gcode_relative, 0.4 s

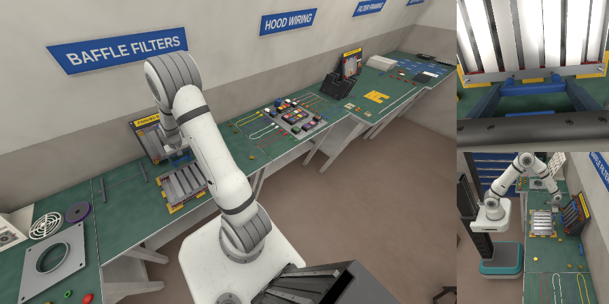R 550 39 102, 0 0 -100, 1 100 0, 97. Base. Camera -13 107 769, 53 -36 -77, -56 -83 0

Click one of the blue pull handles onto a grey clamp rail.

G91 G1 X1.3 Y-0.8 Z-17.2 A0.0 B0.0 C0.0 S79.8
